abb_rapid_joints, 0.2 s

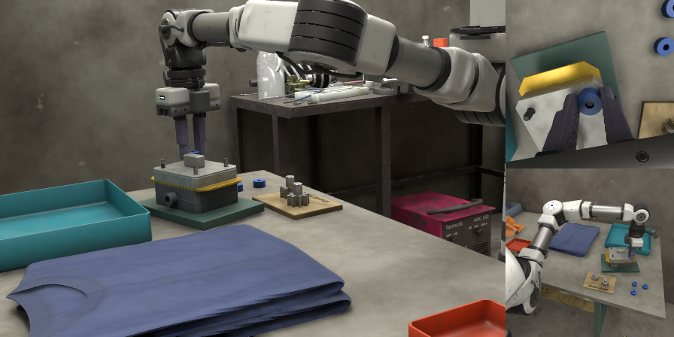R joints -35 108 87 95 72 91 -9, 744 -134 101, 0 0 -100, -79 -61 0, 24. Torso joints 583. Base. Camera 696 1056 328, -5 -97 -22, -100 6 -6
MoveAbsJ [-34.8,108.5,87.4,95.5,71.6,90.6,-9.0], vmax, fine, tool0;
g_MoveTo 23.7;
Set_torso [582.5];
Set_base [0.0,0.0,0.0];

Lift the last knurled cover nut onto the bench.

MoveAbsJ [-35.0,110.1,88.6,95.7,70.0,88.8,-36.0], vmax, fine, tool0;
g_MoveTo 0.2;
Set_base [-0.1,0.2,0.0];
